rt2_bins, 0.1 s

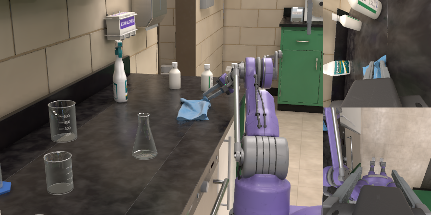R 348 40 370, 0 0 -100, 0 -100 0, 80. L 734 488 27, 34 75 -57, 11 -63 -77, 15. Camera -1242 85 578, 91 28 -29, 29 -96 -2

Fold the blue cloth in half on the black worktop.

0 128 128 128 128 128 128 0 129 122 132 128 128 128 207
